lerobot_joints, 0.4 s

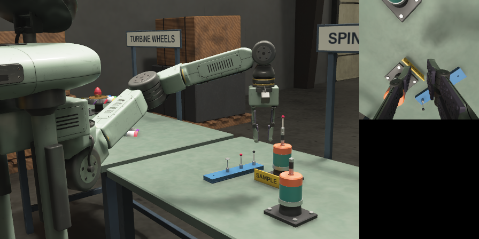R joints -19 112 81 73 71 105 85, 765 -194 181, 0 0 -100, -61 80 0, 28. Torso joints 605. Base. Camera -276 -879 502, 69 69 -21, 70 -71 -3
{"j1.pos": -19.5, "j2.pos": 111.9, "j3.pos": 80.5, "j4.pos": 72.5, "j5.pos": 71.4, "j6.pos": 105.0, "j7.pos": 85.4, "grip.pos": 23, "t1.pos": 605.3, "forward.pos": 0.0, "left.pos": 0.0, "turn_left.pos": 0.0}

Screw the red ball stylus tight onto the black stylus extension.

{"j1.pos": -23.9, "j2.pos": 111.8, "j3.pos": 84.9, "j4.pos": 68.3, "j5.pos": 71.1, "j6.pos": 102.4, "j7.pos": 56.0, "grip.pos": 23, "t1.pos": 605.3, "forward.pos": -0.2, "left.pos": -0.1, "turn_left.pos": 0.0}
